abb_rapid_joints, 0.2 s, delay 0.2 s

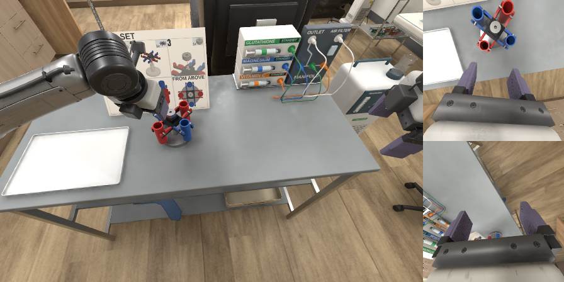R joints -26 127 30 109 -59 78 -41, 454 -363 291, 1 1 -100, -96 27 -1, 94. L joints 97 38 -83 104 81 -88 52, 564 142 250, 36 -6 -93, -24 -97 -2, 60. Torso joints 299. Base. Camera 232 -2 587, 57 -1 -82, -2 -100 0
T_ROB_R: MoveAbsJ [-26.0,127.3,30.5,108.9,-58.7,77.9,-40.6], vmax, fine, tool0;
T_ROB_R: g_MoveTo 94.0;
T_ROB_L: MoveAbsJ [97.4,37.6,-82.9,104.2,80.8,-88.0,52.3], vmax, fine, tool0;
T_ROB_L: g_MoveTo 60.4;
Set_torso [298.5];
Set_base [0.0,0.0,0.0];

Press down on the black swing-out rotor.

Stop;
